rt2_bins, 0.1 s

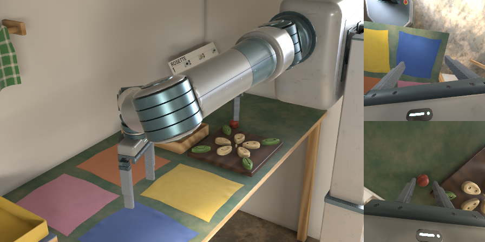R 511 -402 60, 0 0 -100, -58 82 0, 55. L 337 472 222, 0 0 -100, -27 96 0, 128. Base. Camera -330 1215 890, 52 -74 -43, -82 -57 -2

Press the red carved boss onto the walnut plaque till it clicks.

0 128 128 128 128 128 128 146 128 128 128 128 128 128 0 128 128 128
